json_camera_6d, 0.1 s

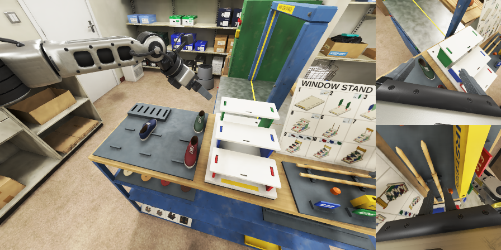R 599 172 418, -56 51 65, -20 68 -70, 24. L 40 -132 482, 63 29 73, 46 61 -64, 110. Base. Camera 1341, 0 -72 -69
{"right": {"position": [0.599, 0.172, 0.418], "rotation": [0.804, 0.524, 0.281, -0.199, 0.682, -0.704], "gripper": 0.024}, "left": {"position": [0.040, -0.132, 0.482], "rotation": [0.627, -0.737, -0.251, 0.463, 0.612, -0.641], "gripper": 0.110}, "base": [0.000, 0.000, 0.000]}

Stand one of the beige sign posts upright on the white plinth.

{"right": {"position": [0.596, 0.174, 0.421], "rotation": [0.805, 0.523, 0.280, -0.199, 0.683, -0.703], "gripper": 0.024}, "left": {"position": [0.040, -0.132, 0.482], "rotation": [0.627, -0.737, -0.251, 0.463, 0.612, -0.641], "gripper": 0.110}, "base": [0.000, 0.000, 0.000]}
